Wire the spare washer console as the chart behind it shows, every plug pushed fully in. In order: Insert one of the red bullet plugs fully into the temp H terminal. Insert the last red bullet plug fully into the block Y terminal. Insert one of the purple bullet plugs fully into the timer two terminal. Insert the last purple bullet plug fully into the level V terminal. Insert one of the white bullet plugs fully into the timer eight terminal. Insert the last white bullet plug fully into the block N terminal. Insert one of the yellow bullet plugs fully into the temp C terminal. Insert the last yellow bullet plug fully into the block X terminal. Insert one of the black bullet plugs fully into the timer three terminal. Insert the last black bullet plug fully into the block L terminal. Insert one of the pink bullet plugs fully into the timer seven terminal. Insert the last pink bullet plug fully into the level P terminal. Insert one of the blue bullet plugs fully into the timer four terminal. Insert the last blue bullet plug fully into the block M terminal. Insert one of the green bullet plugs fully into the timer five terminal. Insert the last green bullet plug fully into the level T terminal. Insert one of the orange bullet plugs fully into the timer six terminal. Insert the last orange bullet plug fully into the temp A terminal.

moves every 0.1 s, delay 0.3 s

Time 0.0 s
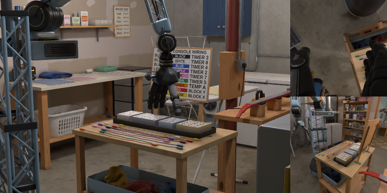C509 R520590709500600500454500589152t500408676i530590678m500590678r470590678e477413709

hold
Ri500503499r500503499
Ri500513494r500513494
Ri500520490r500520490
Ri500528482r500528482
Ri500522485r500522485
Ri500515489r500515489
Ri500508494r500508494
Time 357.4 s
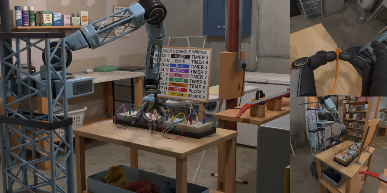C509 R508625796504568427403485480004t500483658i530594676m500510661r470605672e505482781

R519477539520500507500t500521485m500467473e497490468
R520485542520499506500t500522484m500466471e503502472
R520493544520499506500e509512476
R521498545520499507500m500466472e512518479
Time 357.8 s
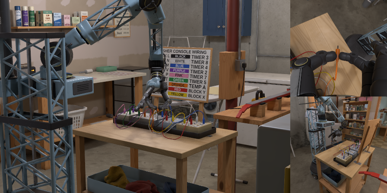C509 R514610808499585447405482474004t500483658i530594676m500510661r470605672e500468765

R521500545520500507500e514523480
R521501545520499506500e515527481
R521501545521499506500
R521501546521499506500
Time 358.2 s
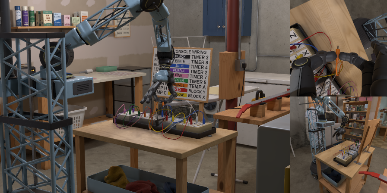C509 R520606823493594468407482469004t500483658i530594676m500510661r470605672e502471756

R521502545521500506500
R521503546520500506500
R520507545520499506500e519550488
R520514544521499506500e519557489
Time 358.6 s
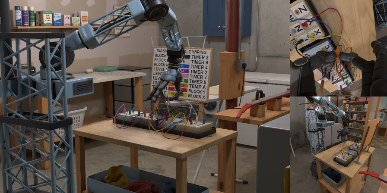C509 R530606844483599497409483463004t500483659i530594676m500510661r470605672e508482750

R518525537521500506500
R514534528520500506500
R508539519519500506500e511561485
R504538510516500505500
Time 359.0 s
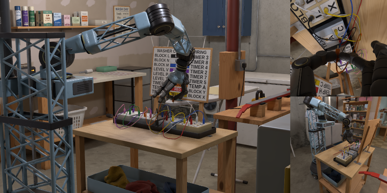C509 R538608862475594522411486457004t500483659i530594676m500510661r470605672e515500746

R502531504512500503500
R500521502507500501500t500524483m500465471
R500512502t500521486i500498501m500468476r500502499
Rt500519488i500494502m500472480r500499500
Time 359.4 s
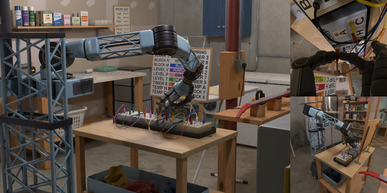C509 R542621871468584544412490454004t500483659i530594676m500510661r470605672e519522742

Rt500516490i500492503m500476484r500498501
R499501499t500513493i500495502m500480488r500499501
Ri500500501r500497502
Ri500503499r500499501
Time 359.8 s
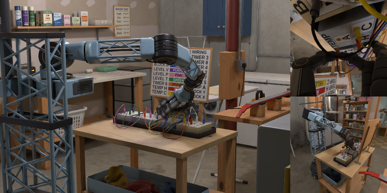C509 R542626872467581549412492453003t500483659i530593677m500510661r470605672e520530740

Rt500513492i500503499m500480487r500501499
Ri500502499r500504498
hold
R500502500500500501500
